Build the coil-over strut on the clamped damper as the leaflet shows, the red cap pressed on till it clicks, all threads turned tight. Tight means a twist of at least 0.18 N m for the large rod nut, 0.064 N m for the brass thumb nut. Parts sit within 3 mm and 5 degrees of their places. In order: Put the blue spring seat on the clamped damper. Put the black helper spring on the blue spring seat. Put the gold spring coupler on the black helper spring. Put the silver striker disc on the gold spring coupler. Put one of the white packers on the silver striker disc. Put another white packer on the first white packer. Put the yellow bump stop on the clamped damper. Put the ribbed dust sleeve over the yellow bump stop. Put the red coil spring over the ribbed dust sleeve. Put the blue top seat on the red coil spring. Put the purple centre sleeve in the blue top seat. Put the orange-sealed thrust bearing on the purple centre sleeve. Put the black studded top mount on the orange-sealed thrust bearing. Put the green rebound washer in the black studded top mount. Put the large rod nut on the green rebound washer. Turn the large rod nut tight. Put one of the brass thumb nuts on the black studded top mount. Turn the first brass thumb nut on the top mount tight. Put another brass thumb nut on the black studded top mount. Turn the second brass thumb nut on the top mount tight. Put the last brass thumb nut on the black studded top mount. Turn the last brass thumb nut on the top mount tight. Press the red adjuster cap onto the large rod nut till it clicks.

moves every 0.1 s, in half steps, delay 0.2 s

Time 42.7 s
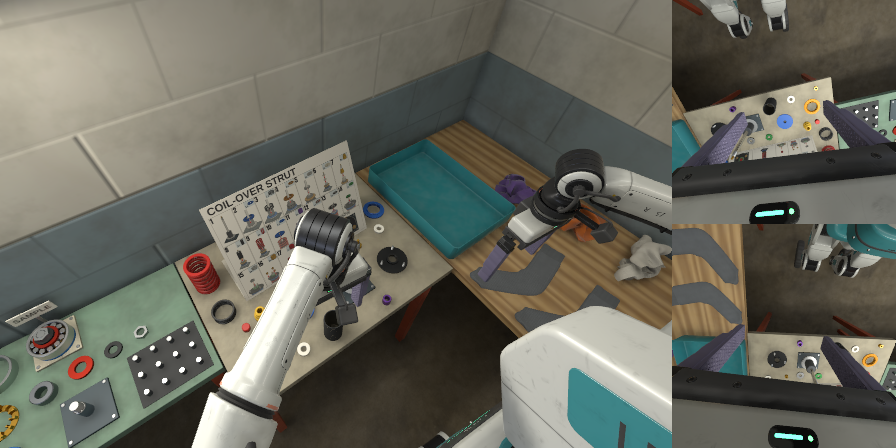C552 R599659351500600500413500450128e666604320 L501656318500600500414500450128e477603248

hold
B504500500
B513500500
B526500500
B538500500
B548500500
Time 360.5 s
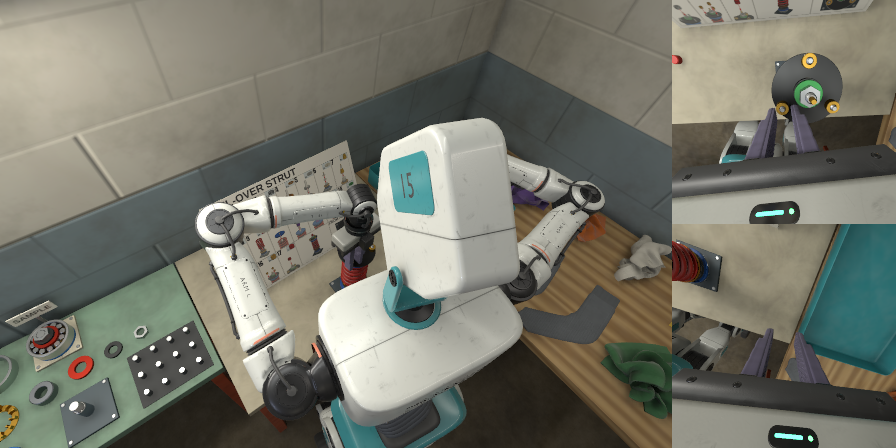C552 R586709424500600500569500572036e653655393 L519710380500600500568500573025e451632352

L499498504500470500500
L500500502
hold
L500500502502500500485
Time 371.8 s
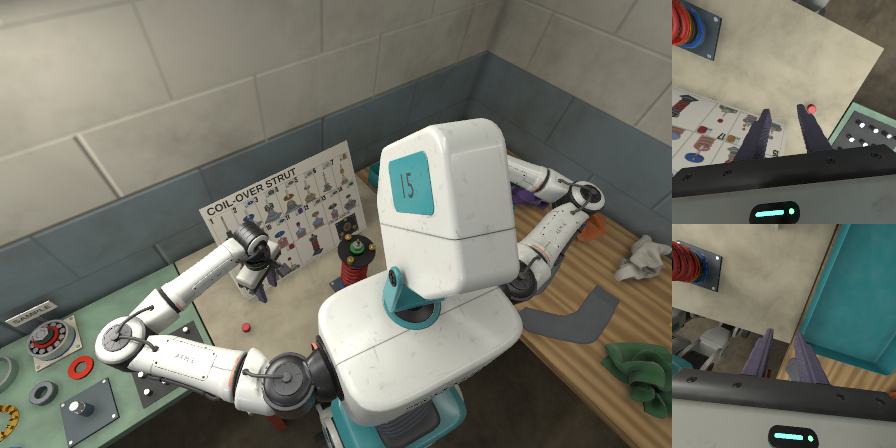C552 R586709424500600500569500572036e653655393 L457727364501600500460500408044e411662304

L436574475
L451560483
L468542488
L479530493
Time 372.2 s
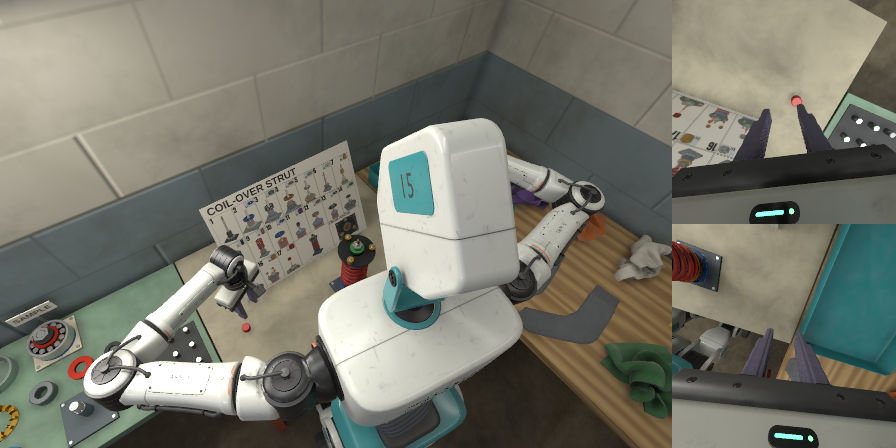C552 R586709424500600500569500572036e653655393 L441743358500600500460500408044e409666291

L485528494
L489532493
L489536493
L493524496
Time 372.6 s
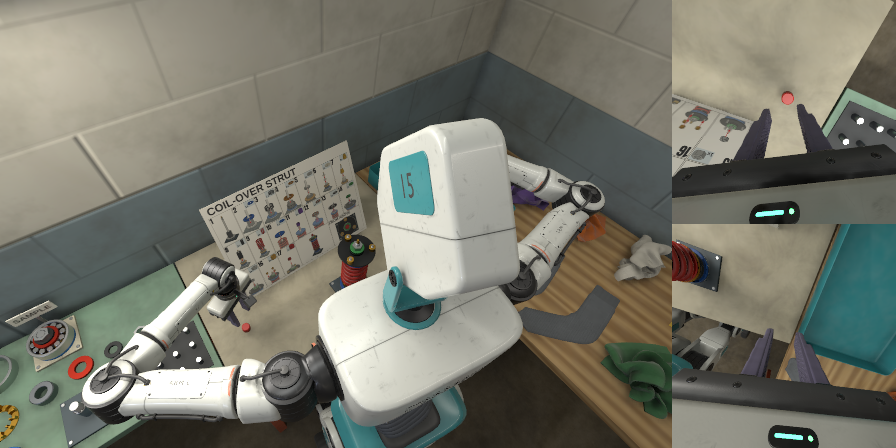C552 R586709424500600500569500572036e653655393 L436751356500600500460500408044e410668287

L499508498
hold
L500500500
hold
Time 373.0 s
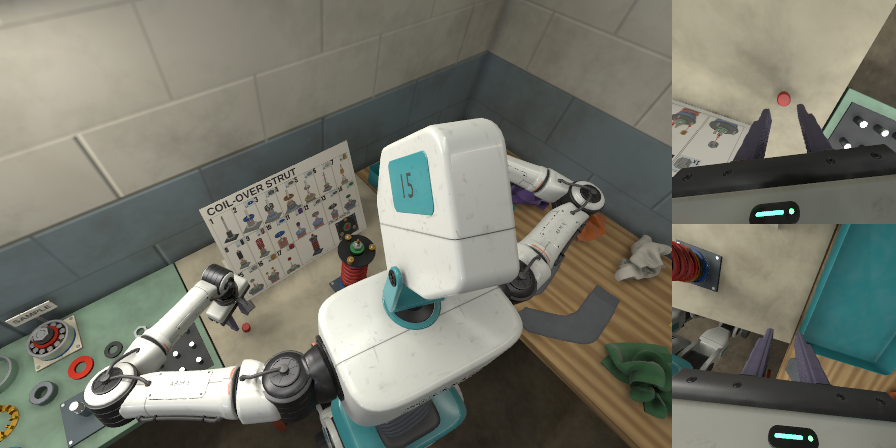C552 R586709424500600500569500572036e653655393 L434756355500600500460500408044e410670287

L505512497e499496504
L512528495
L514536493
L512542493
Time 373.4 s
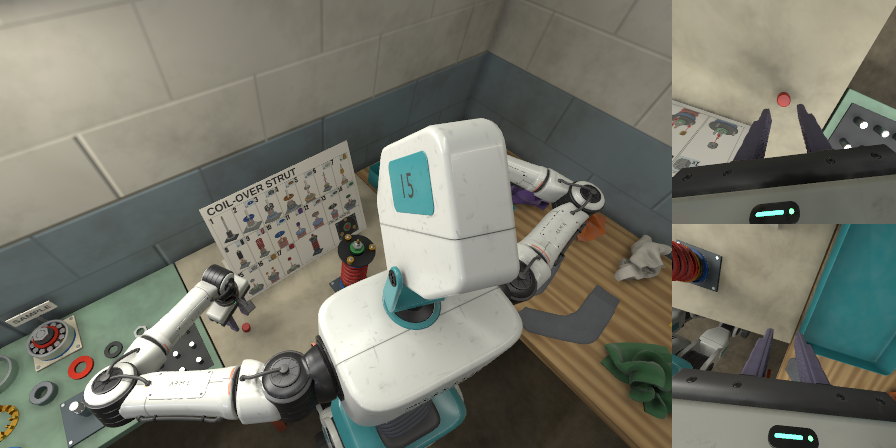C552 R586709424500600500569500572036e653655393 L435757355500600500460500408044e410669287

L507536496
L502526499
L502516500
hold
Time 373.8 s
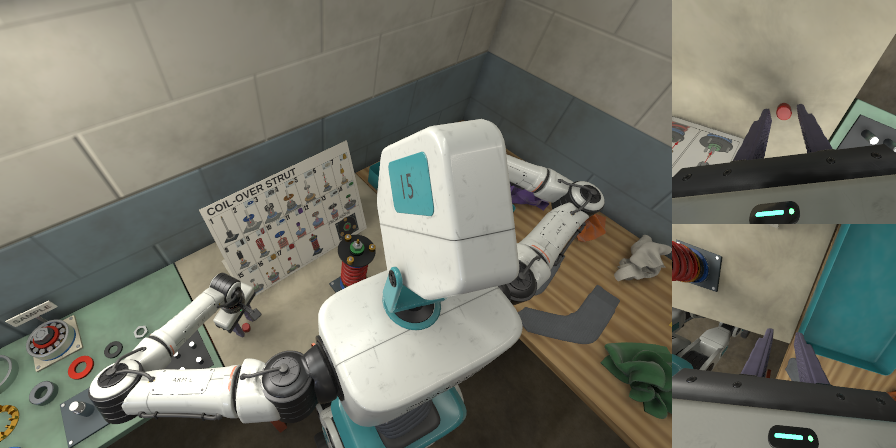C552 R586709424500600500569500572036e653655393 L437765353500600500460500408044e410672289

L500500500
hold
L500498500500500500470
hold
L500500500
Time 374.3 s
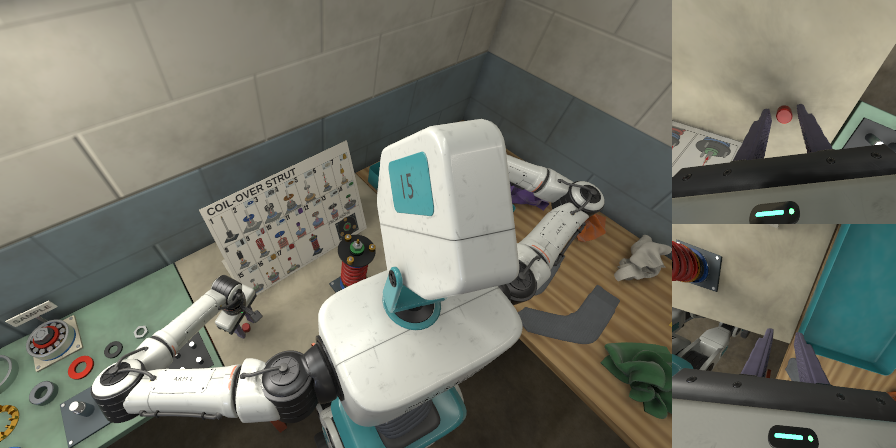C552 R586709424500600500569500572036e653655393 L437767353500600500460500408044e410673289

hold
hold
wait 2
L500484500
L500466500
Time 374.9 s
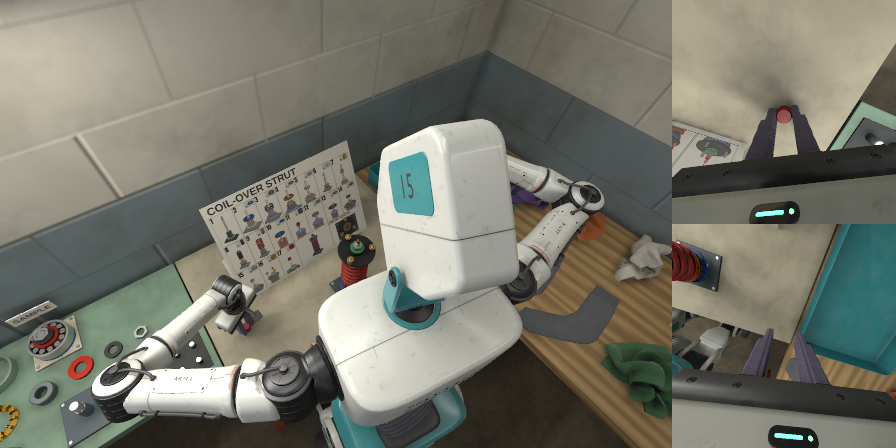C552 R586709424500600500569500572036e653655393 L437767354500600500460500408025e410673289

L502460500
L505468503500498500500
L512466509500496500500
L519456515500496500500
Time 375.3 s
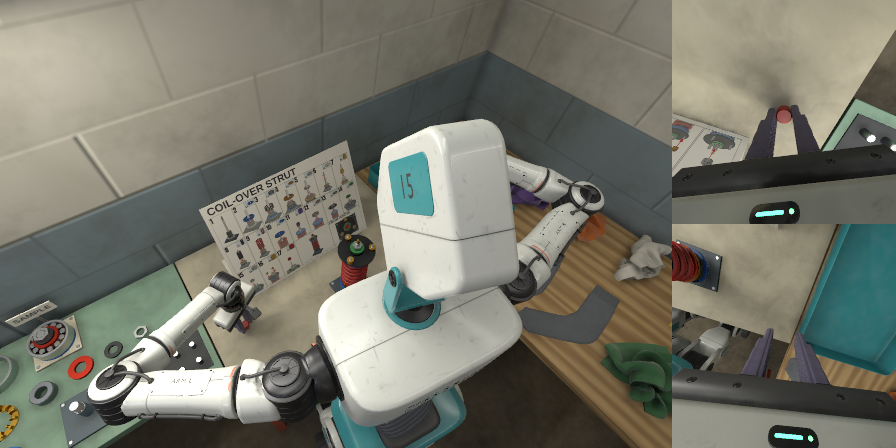C552 R586709424500600500569500572036e653655393 L438762353500600500460500408025e410671288

L535438525500494500500
L549424535498494500500
L557420542498496500500
L563422545500496500500e506474572
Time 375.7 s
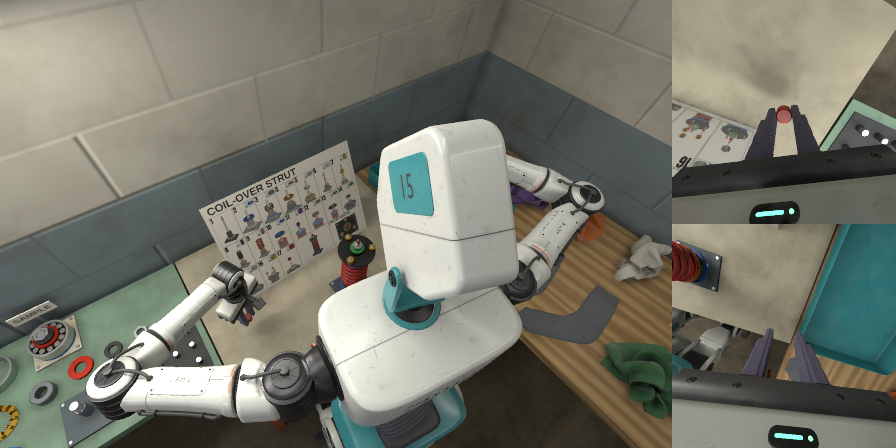C552 R586709424500600500569500572036e653655393 L442752357500600501464501407025e410669291

L565424546500496500500e511470577
L567426544500496500500e517476579
L571430545500496498500e523476580
L573432546500496498500
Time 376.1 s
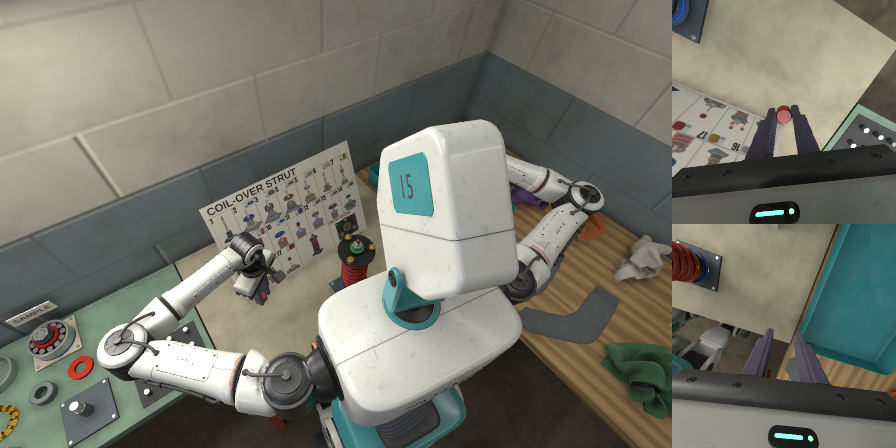C552 R586709424500600500569500572036e653655393 L455734366499600500467500406025e411664306

L575434544500496500500
L578436543500496500500
L580438543500496500500
L580440541500496498500
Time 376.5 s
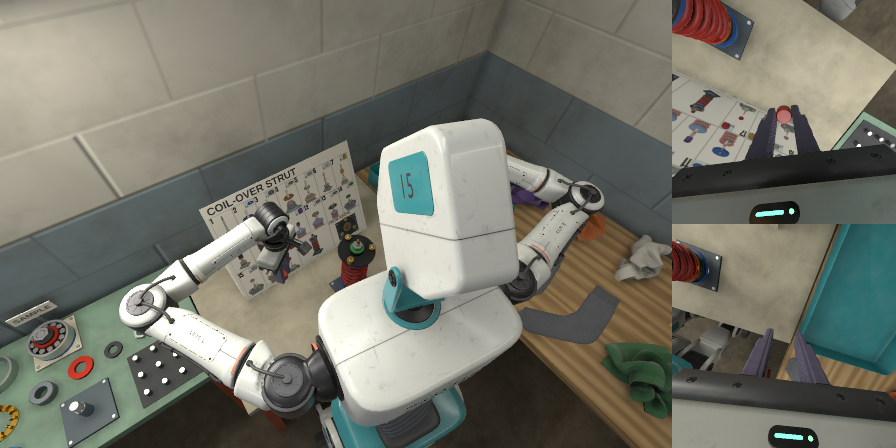C552 R586709424501600500569500572036e653655393 L471719376500600500470500405025e418658324

L583442538500494498500
L586446534502494500500
L579454531502494500500
L566466523500494498500
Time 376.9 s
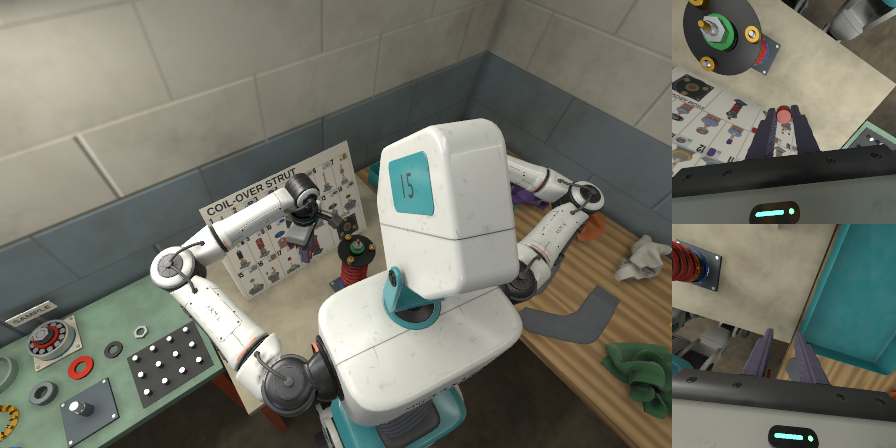C552 R586709424501600500569500572036e653655393 L489705385500600499473500404025e430651341

L546478514500496498500
L531486508
L537484508500496500500
L553478511500494500500
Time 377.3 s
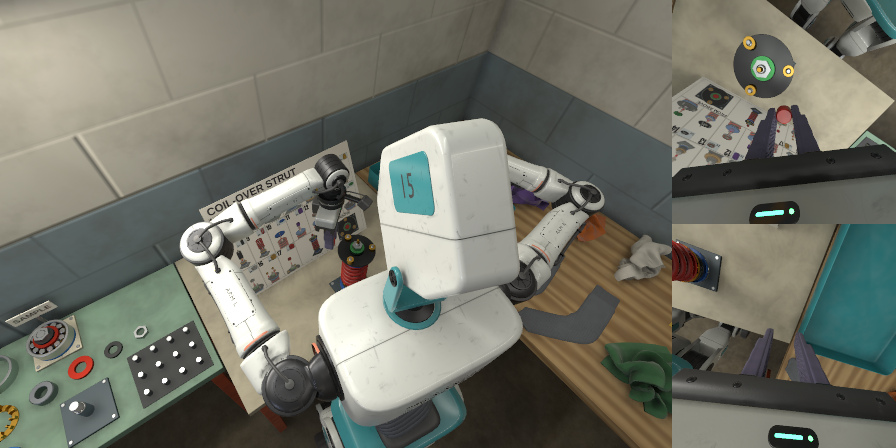C552 R586709424500600500569500572036e653655393 L504698390500600500477500403025e442645350

L557480512502494500500
L547484510
L528492505500498498500
L510498501
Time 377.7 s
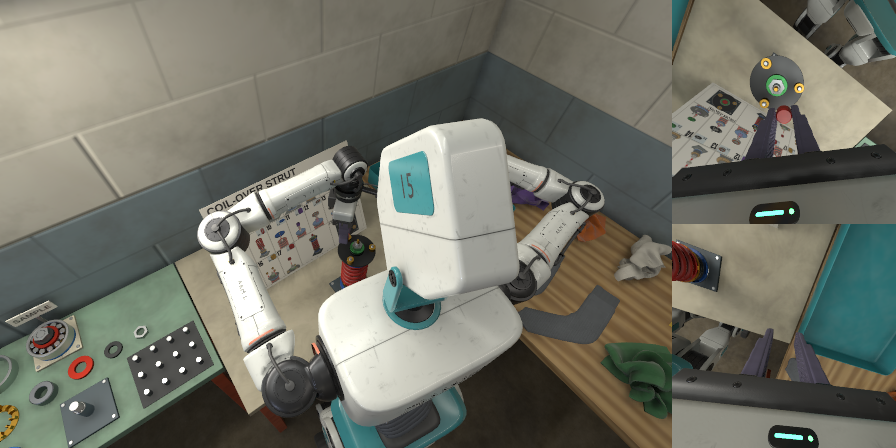C552 R586709424500600500569500572036e653655393 L514693392499600500481500402025e451642355

hold
hold
L513500499
L526502496
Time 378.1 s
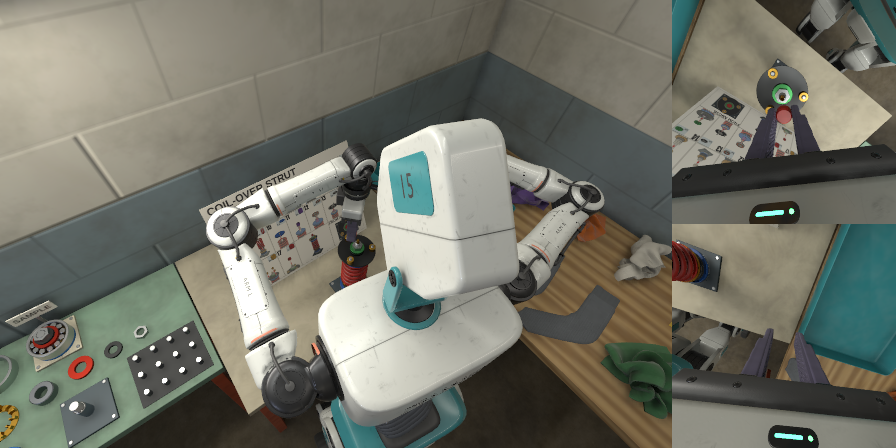C552 R586709424500600500569500572036e653655393 L518692393500600500482500402025e454641356

L524512496
L515522498
L506524500e501504502
L502520500
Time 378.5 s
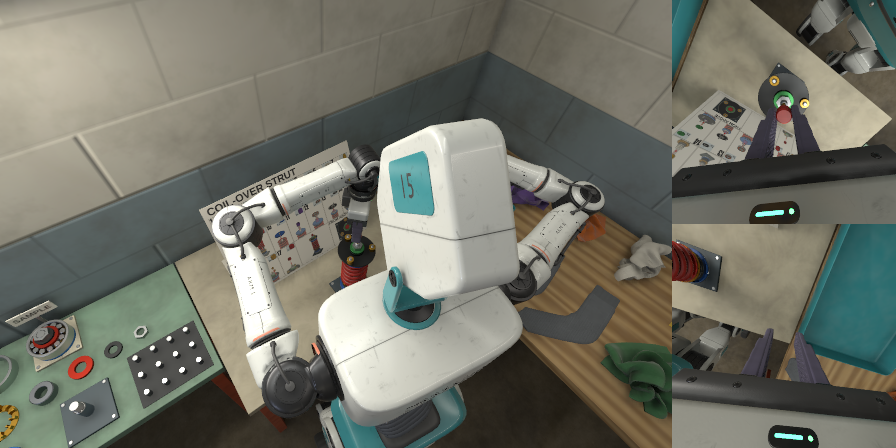C552 R586709424500600500569500572036e653655393 L522693392500600500482500402025e456641358

L500512500
hold
hold
L500500500
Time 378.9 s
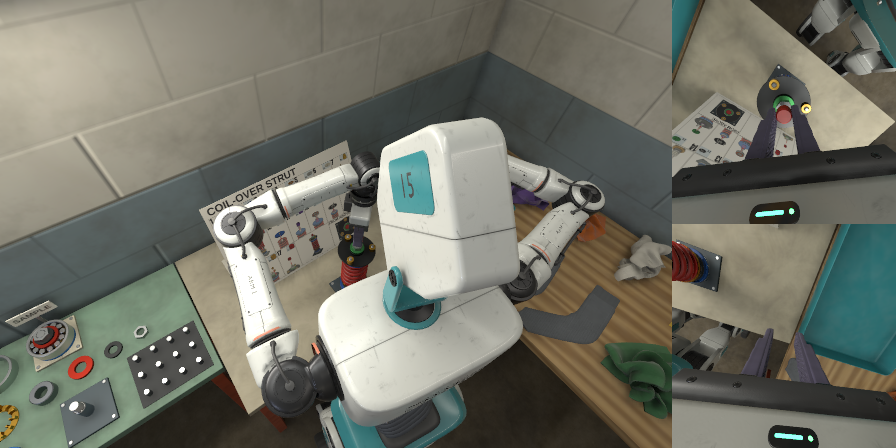C552 R586709424500600500569500572036e653655393 L522698392500600500482500402025e456642358

L500502500
L500508500
L500516500
L500520500
L500522500
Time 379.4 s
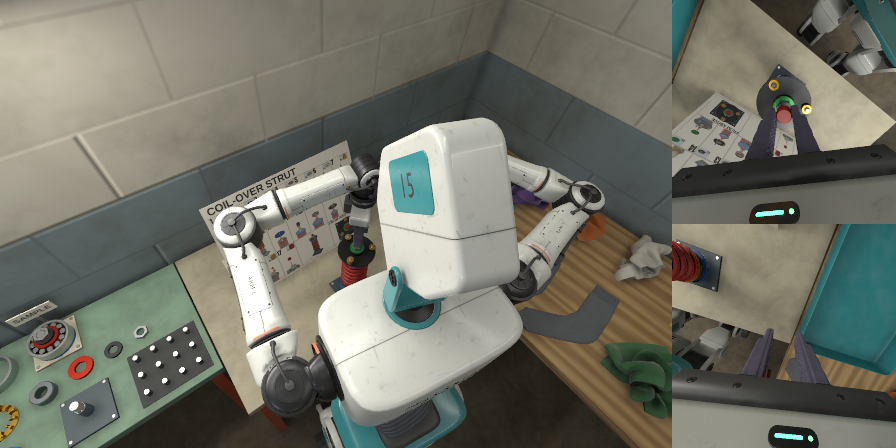C552 R586709424500600500569500572036e653655393 L522699392500600500482500402025e456643358

L500530500
L500536500
L498532500
L498526500
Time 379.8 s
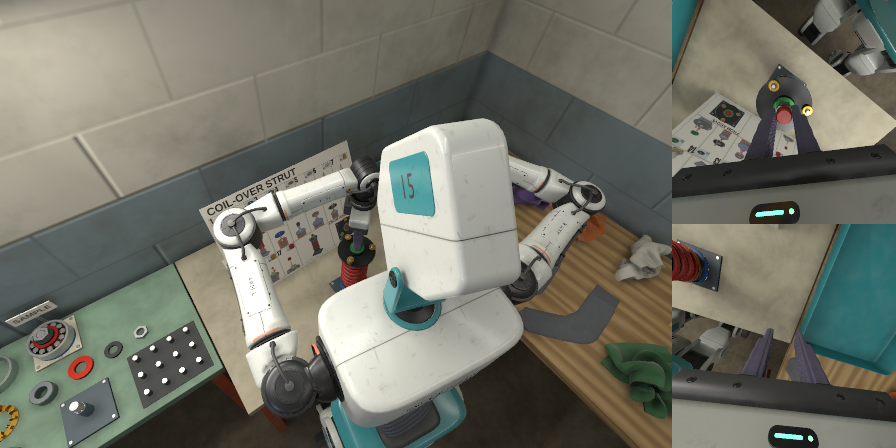C552 R586709424500600500569500572036e653654393 L522701392500600501482501402026e456644358

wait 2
L498516500
L500508500
L500500500
L500494500
hold
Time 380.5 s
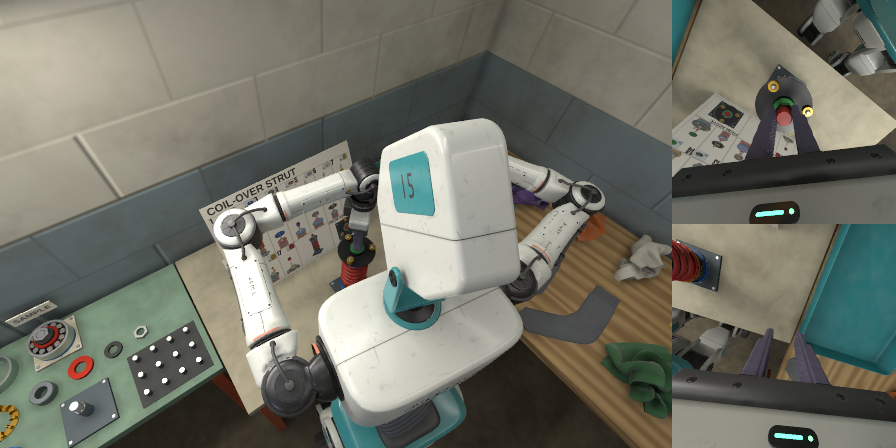C552 R586709424500600500569500572036e653655393 L522701392500600501482501402025e456644358

hold
L500500500500500500500
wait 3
L500500500500500500517
hold
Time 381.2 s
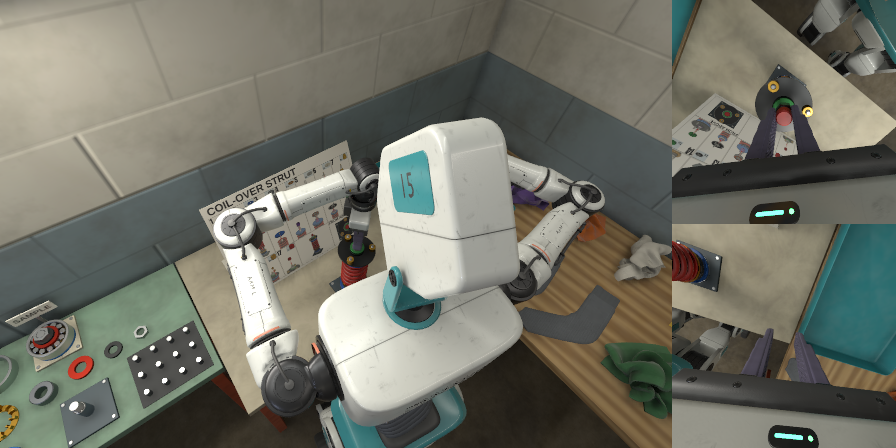C552 R586709424500600500569500572036e653655393 L522701392500600500481501402025e456644358

hold
hold
hold
hold
L500492500
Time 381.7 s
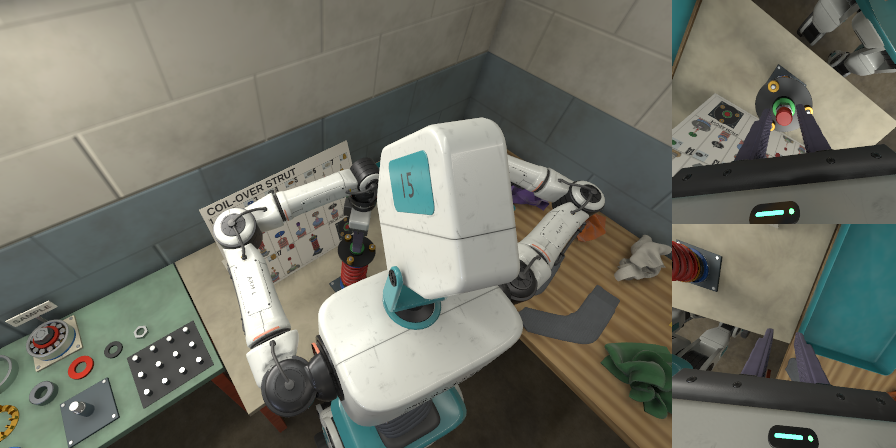C552 R586709424500600500569500572036e653655393 L522701392500600500482501402042e456644358

L500472500
L497452497500498502500
L489440493500494502500
L485444488500492500500e492456482
L483460487500492500500e485458478
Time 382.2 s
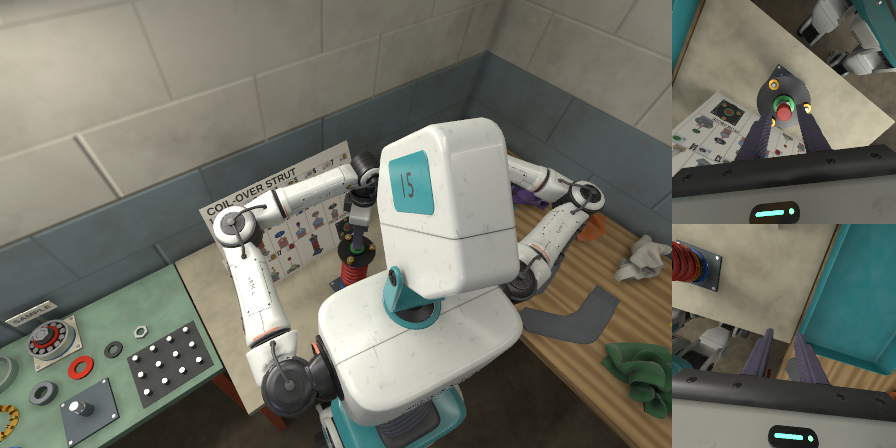C552 R586709424500600500569500572036e653655393 L522696392500600500482500402042e456641358

L479476484500494500500e482472481
L476486481498492500500
L466494471498490500500
L447504456500486500500
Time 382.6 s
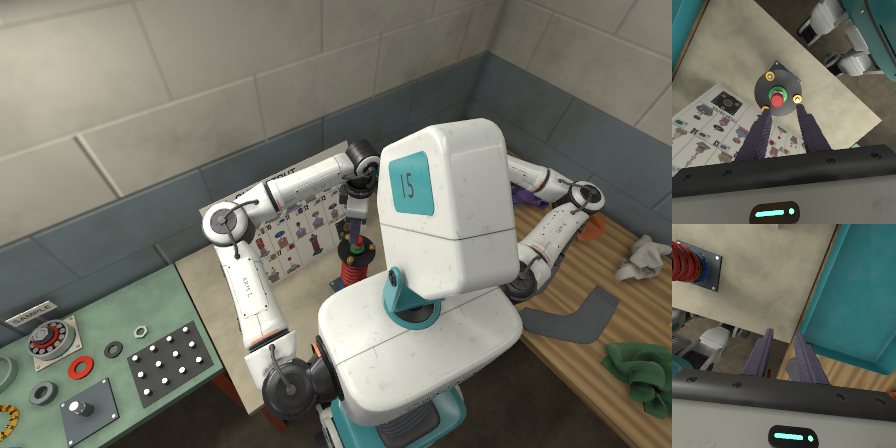C552 R586709424500600500569500572036e653655393 L518686389500600501488501401042e454633354

L434516442500484500500
L430528437500482500500
L428534434498484501500
L430538435498486501500
